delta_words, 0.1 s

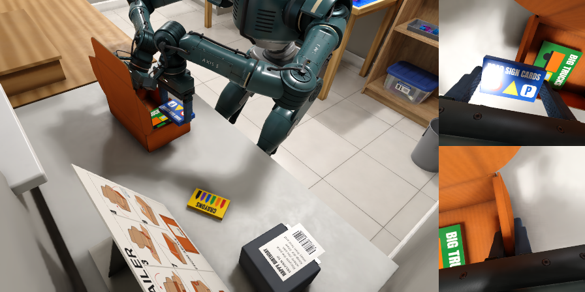R -282 631 803, -40 84 -36, -66 0 75, 9. L -95 532 650, 1 100 0, -71 1 71, 89. Base. Camera 653, 3 72 70, 100 -5 0

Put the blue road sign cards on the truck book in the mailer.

R down 2 tipnear 1 close 1 L left 54 down 2 away 35 cw 1 tipleft 1 close 10 B500500500
